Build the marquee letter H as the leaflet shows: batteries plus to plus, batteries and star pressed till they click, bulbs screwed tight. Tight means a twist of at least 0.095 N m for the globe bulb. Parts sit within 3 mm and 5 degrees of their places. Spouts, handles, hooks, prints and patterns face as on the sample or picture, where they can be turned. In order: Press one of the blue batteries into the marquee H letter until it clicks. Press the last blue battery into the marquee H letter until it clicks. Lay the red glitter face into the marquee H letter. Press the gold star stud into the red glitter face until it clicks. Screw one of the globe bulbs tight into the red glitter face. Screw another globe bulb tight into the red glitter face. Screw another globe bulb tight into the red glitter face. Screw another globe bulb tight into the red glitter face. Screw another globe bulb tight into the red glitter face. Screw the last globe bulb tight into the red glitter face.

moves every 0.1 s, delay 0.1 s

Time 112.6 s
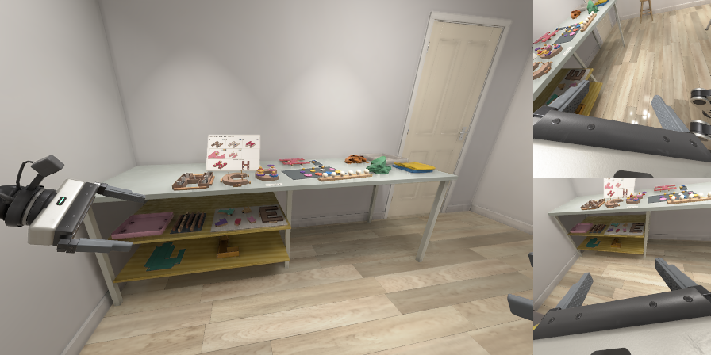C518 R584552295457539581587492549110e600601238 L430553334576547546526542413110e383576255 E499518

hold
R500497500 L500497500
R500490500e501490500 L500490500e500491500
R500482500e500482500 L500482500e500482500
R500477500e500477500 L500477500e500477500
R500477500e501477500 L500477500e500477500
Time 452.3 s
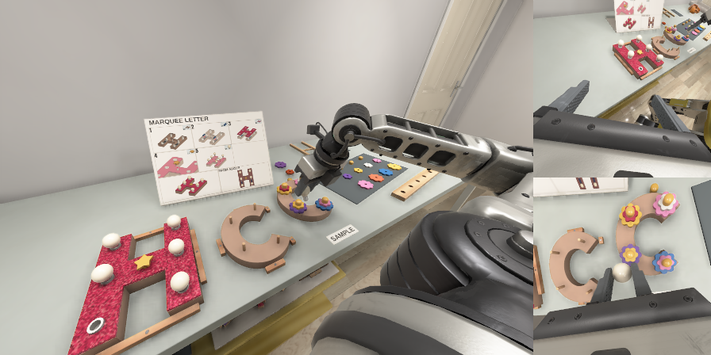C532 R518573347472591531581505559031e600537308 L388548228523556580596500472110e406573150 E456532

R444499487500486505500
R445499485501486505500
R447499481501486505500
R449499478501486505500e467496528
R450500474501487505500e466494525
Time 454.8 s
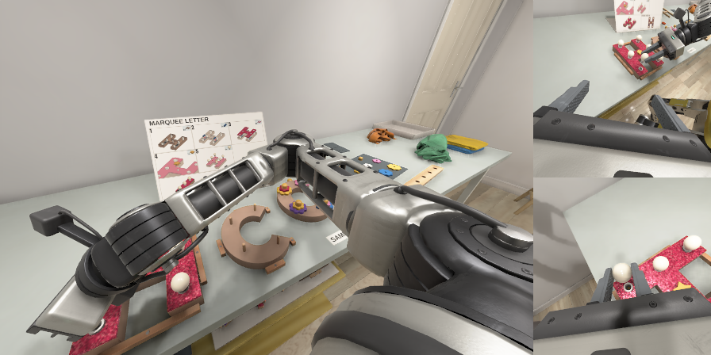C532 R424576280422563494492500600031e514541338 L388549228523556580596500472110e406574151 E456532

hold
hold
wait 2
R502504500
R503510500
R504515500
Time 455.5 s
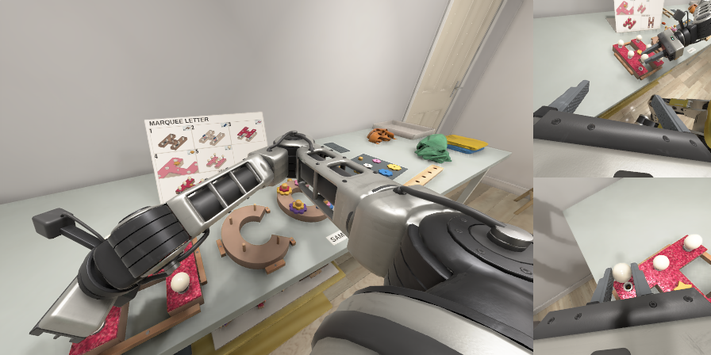C532 R424578280422563494492500600031e514542338 L388549228523556580596500472110e406574151 E456532

R505517501
R505515501
R503510500
R501505499
R501503500
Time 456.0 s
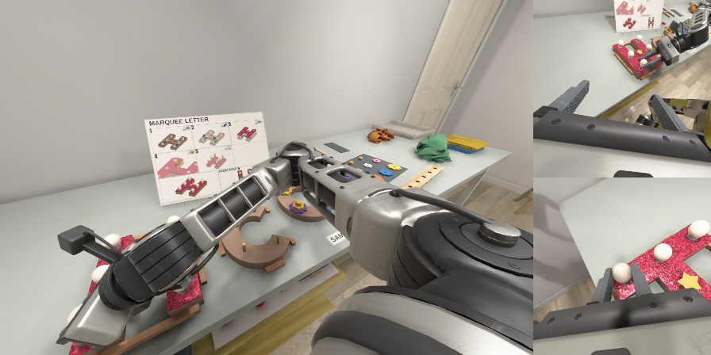C532 R426584280422563494492500600031e516547338 L388549228523556580596500472110e406574151 E456532

R500503500
R500504500e499498500
R500506500e500501500
R500506500e501504500
R500505500e501504500
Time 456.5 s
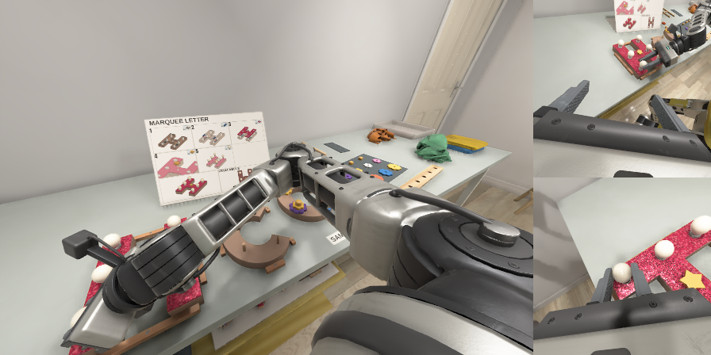C532 R426587280422563493492500600031e516548338 L388548228523556580596500472110e406574151 E456532

hold
R500502500
hold
hold
R500502500500500499512
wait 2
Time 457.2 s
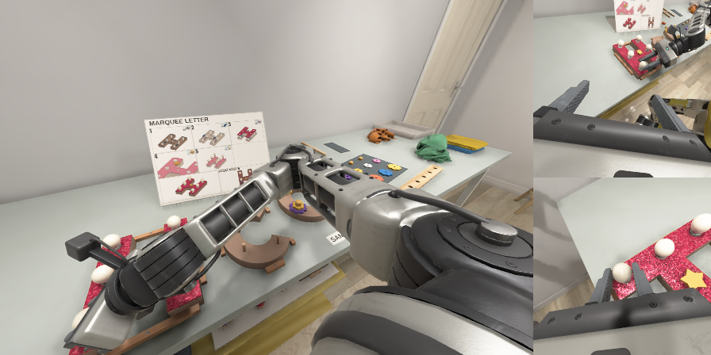C532 R426587280422563493492500600043e516548338 L388549228523556580596500472110e406574151 E456532

hold
R500500500501499499500
R500500500501497495500
R500500500502495490500
R501500500503493486500
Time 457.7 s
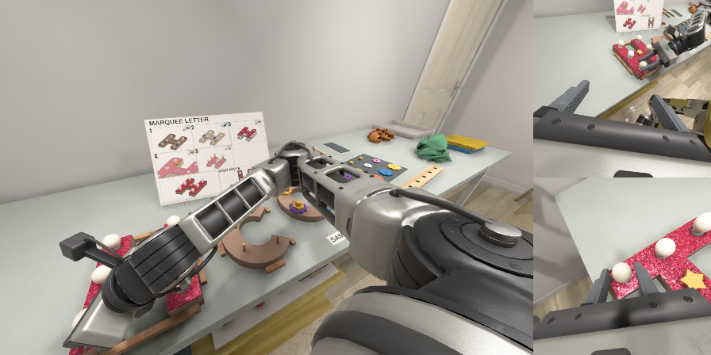C532 R426588280428568492488499599043e514544338 L388549228523556580596500472110e406574150 E456532

R501500500503492483500
R501499500503492482500
R502499500504492483500
R502500499504492483500
R502500499504492483500
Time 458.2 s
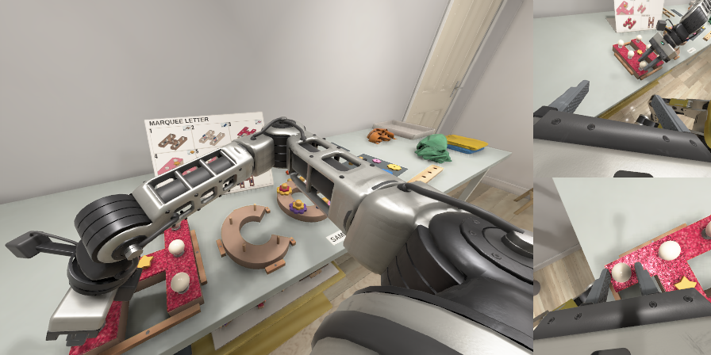C532 R427587280451586488474498597043e508534336 L388549228523556580596500472110e406574151 E456532

R502500499505491483500
R502500500506491483500
R501501500507492483500
R501501500507492484500
R501501500507492485500
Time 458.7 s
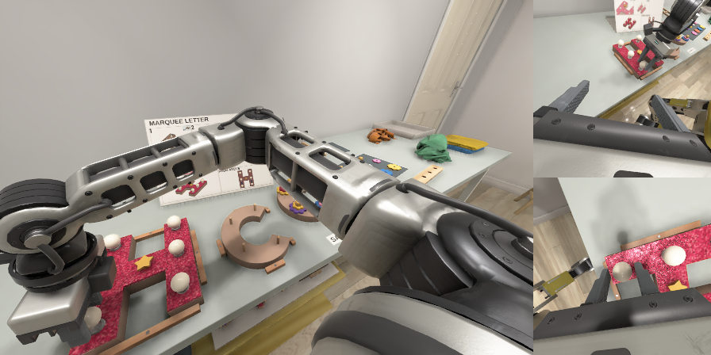C532 R428588280484599494457499590043e493527327 L388549228523556580596500472110e406574151 E456532

R501500501506493487500
R500500501504495491500
R500500500502498495500
R500500500501499498500
R500500500
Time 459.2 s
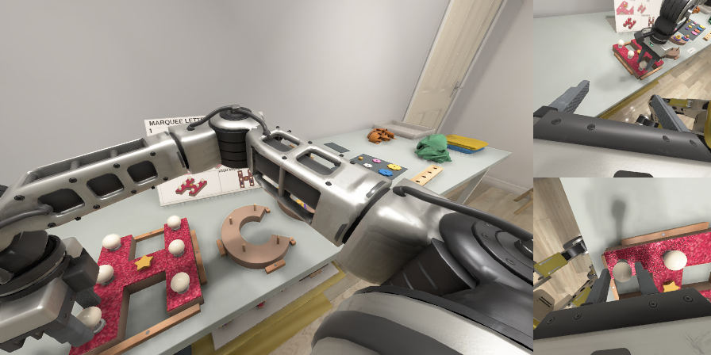C532 R428588280500600500450500587043e487526321 L388549228523556580596500472110e406574151 E456532

hold
hold
R500500500500500500486
hold
hold
hold
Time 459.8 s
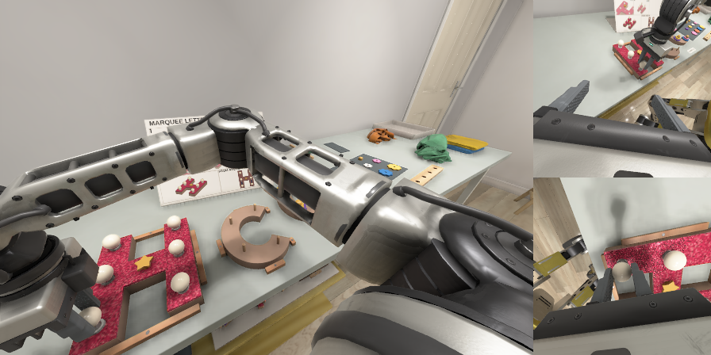C532 R428588280500600500450500587031e487526321 L388549228523556580596500472110e406574151 E456532

R500501500500512500500
R500501500500532500497
R500501500500547500500e500492498
R500501500500552500500
R500501500500553500500
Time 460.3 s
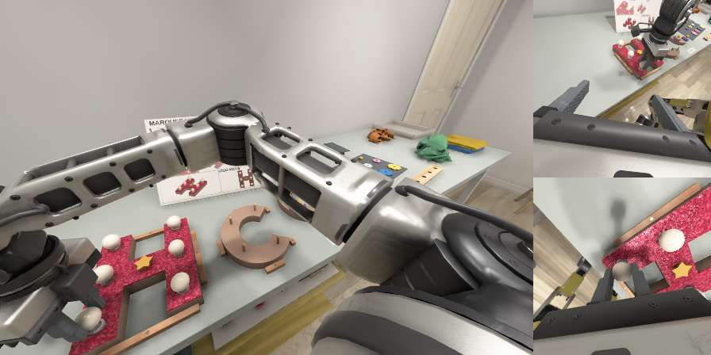C532 R428588280500600500507500600031e487523321 L388548228523556580596500472110e406574151 E456532

R500501500500553500500
R500501500500552500500
R499501500500552500500
R499501500500553500500
R500501500499553500500
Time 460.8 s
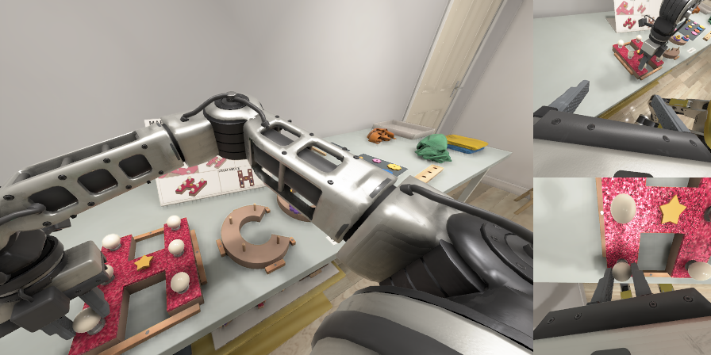C532 R428588280500600500586500551031e487520320 L388548228523556580596500472110e406574151 E456532

R500501501499553500500
R500501501500553500500
R499501500500541500500
R500501500500520500500
hold
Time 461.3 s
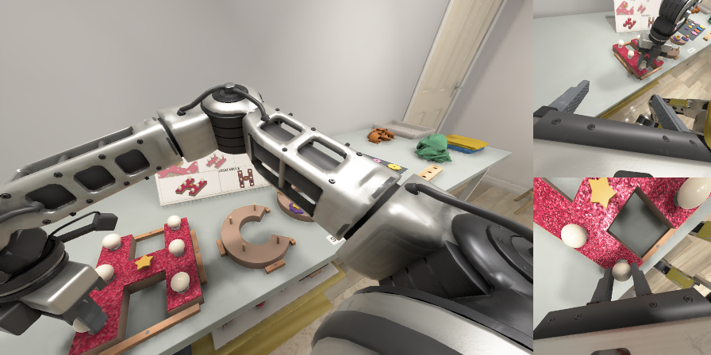C532 R428588280500600499598500479031e487518319 L388548228523556580596500472110e406574151 E456532

R500501500
hold
R500501500500500500509
hold
hold
hold
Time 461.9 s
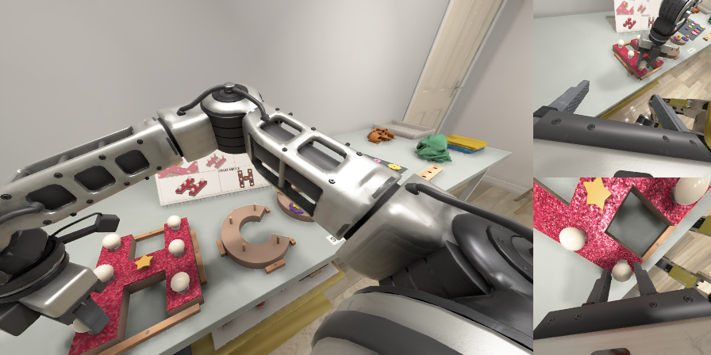C532 R428588280500600500597500477040e487518319 L388548228523556580596500472110e406574150 E456532

R500500500500487500500
R500500500500465500500e499502500
R500500500500449500500
R500500500500444500500
R500500500500444500500
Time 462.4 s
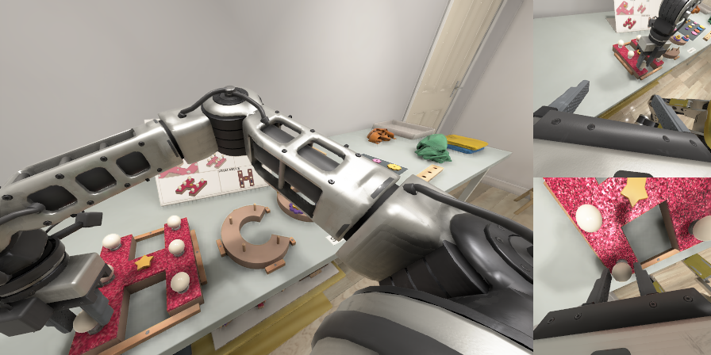C532 R428588280500600499592500540040e487520320 L388548228523556580596500472110e406574151 E456532

R500500500500444500500
R500500500500443500500
R500500500500443500500
R500500501500443500500
R500500500500443500500
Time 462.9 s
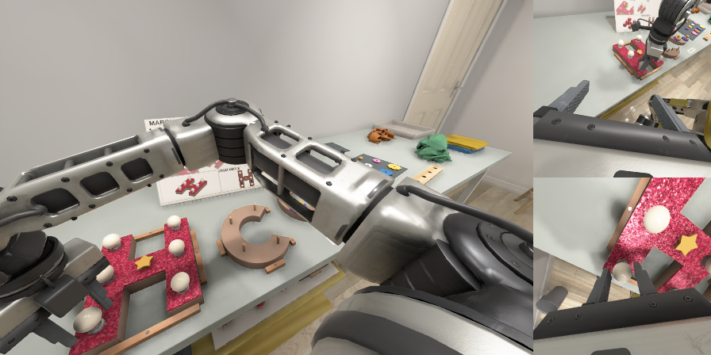C532 R428588280500600500512500599040e487524321 L388548228523556580596500472110e406574151 E456532

R500500500500444500500
R500500500500444501500
R500500500500443500500
R500500500500443500500
R499500500500443500500
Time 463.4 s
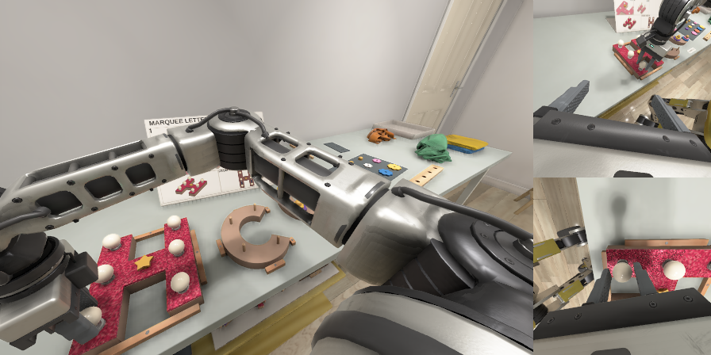C532 R428588280500600500420500561040e487527321 L388548228523556580596500472110e406574151 E456532

R500500500500443500500e500500500
R500500500500444500500
R500500500500444500500
R500501500500443500500
R500500500500443500500
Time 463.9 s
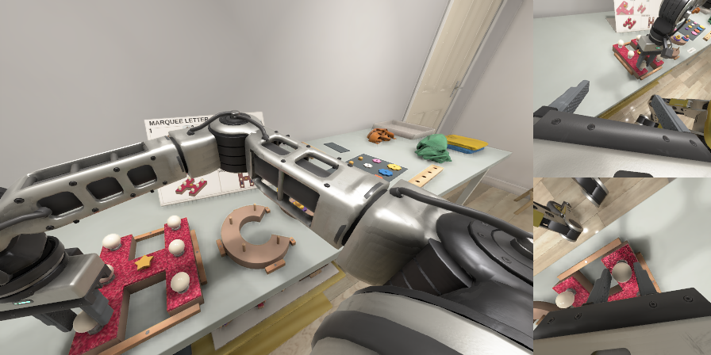C532 R428588280500600500407500462040e487529322 L388548228523556580596500472110e406574151 E456532

R500500500500443500500
R500500500500443500500
R500500500500444500500
R500500500500444500500
R500500500501443500500
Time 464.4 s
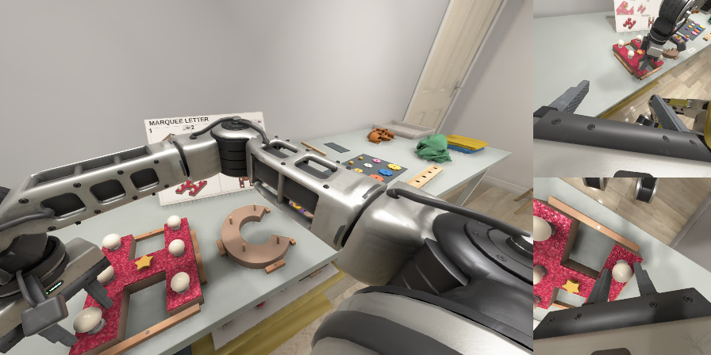C532 R428588280500600499486499401040e487531322 L388548228523556580596500472110e406574151 E456532

R500500500501443500500
R500500499500456500500
R500500500500478500500
R500500500500494500500
hold
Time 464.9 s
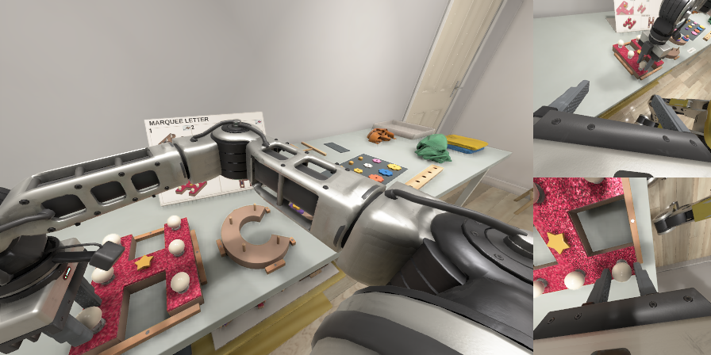C532 R428588280499600500546500411040e487532322 L388548228523556580596500472110e406574151 E456532

R500500500500500500489
hold
hold
hold
R500500500500513500497
R500500500500535500500
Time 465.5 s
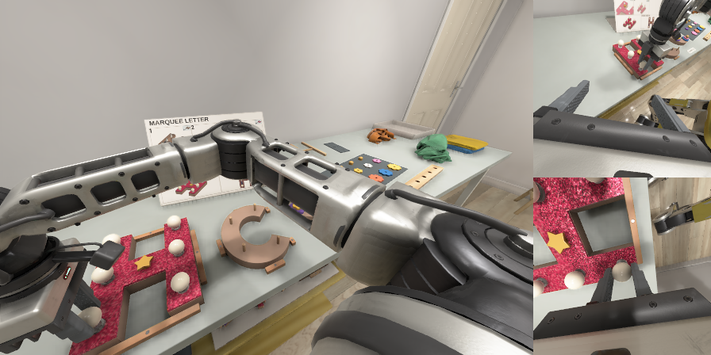C532 R428588280499600500544500410031e487532322 L388548228523556580596500472110e406574151 E456532

R500501500500551500500
R500501500500556500500e501494500
R500501500500556500500
R500501500500556500500
R500501500500557500500
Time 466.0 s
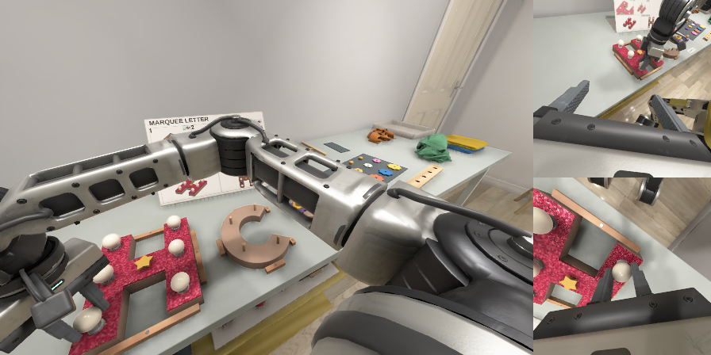C532 R428588280499600500454500411031e487529322 L388548228523556580596500472110e406573151 E456532

R500501500500557500500
R500501500500557500500
R500501500500557500500
R500501500500557500500
R500501500500557500500
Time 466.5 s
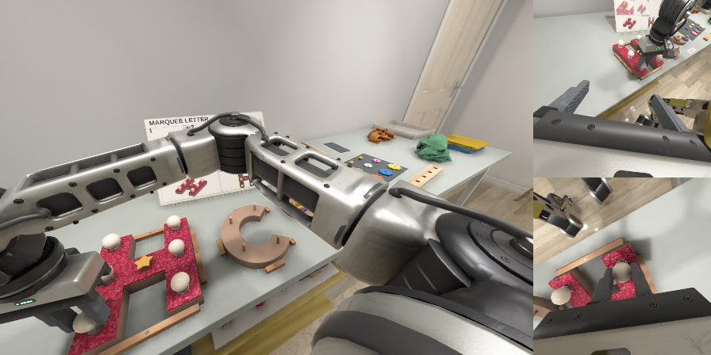C532 R428588280500600500400500495031e487528322 L388548228523556580596500472110e406573151 E456532

R500501500500557500500
R500501500500556500500
R500500500500556501500e500493499
R500500500500557501500
R499500500500557500500
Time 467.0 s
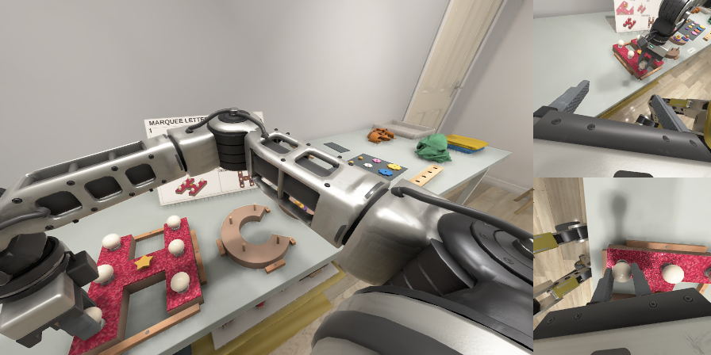C532 R428588280500600500445500583031e487526321 L388548228523556580596500472110e406574150 E456532

R499500500500557500500
R500500500500557500500
R500500500500557500500
R499500500500557500500
R499500500500556500500e501490498
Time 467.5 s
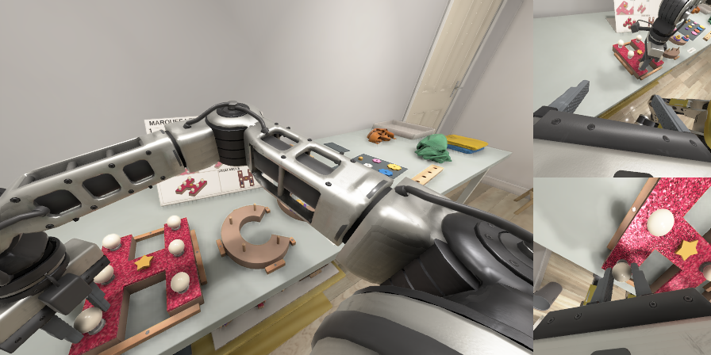C532 R428589280500600500544500590031e487523321 L388548228523556580596500472110e406574151 E456532

R500500500500556500500
R500500500500557500500
R500500500500557500500
R500500500500557500500
R500500500500544500500
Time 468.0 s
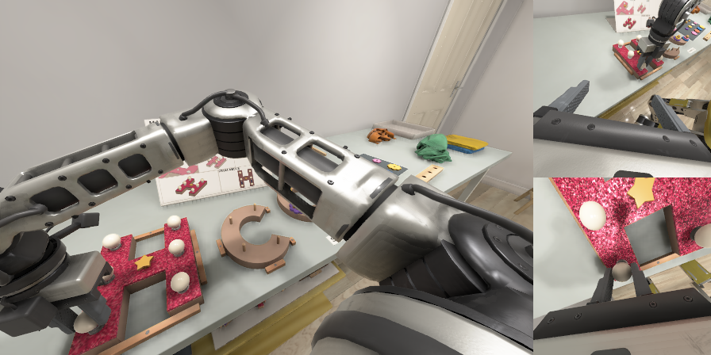C532 R428589280500600499598500518031e487519320 L388548228523556580596500472110e406574151 E456532

R500500500500522500500
hold
hold
R500500500500500500509
hold
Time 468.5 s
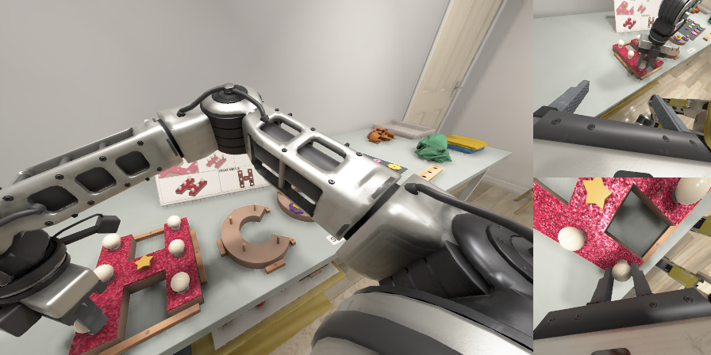C532 R428589280500600499597500477031e487518319 L388548228523556580596500472110e406574151 E456532

hold
hold
R500500500500496500500
R500500500500477500500
R500500500500456500500
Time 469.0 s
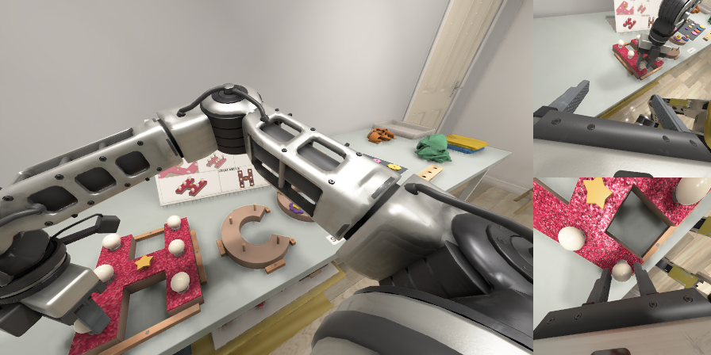C532 R428589280500600499599500483040e487519319 L388548228523556580596500472110e406574151 E456532

R500500500501445500500
R500500500501443500500
R500500500500443500500
R500501500500444500500
R500501500500444500500
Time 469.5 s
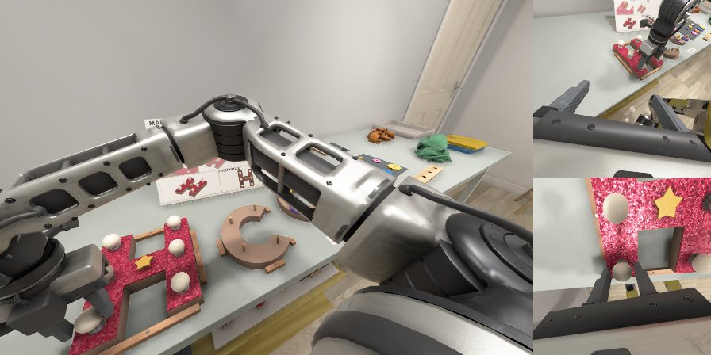C532 R428589280500600500568500574040e487523320 L388548228523556580596500472110e406574151 E456532

R500500500500443500500
R500500500500443500500
R500500501500443500500
R500500500500444500500
R500500500500444500500
